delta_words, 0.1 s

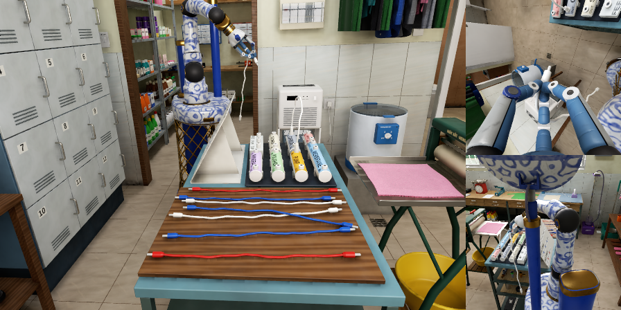R 92 127 1626, 67 75 3, -67 59 45, 0, tips 0 -9 148, 2 2 145, -7 6 148. Base. Camera 1345, -1 37 93, 100 4 0

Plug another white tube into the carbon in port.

R right 0 tipaway 0 open 2t500514492i489493492m517488488 B500507489
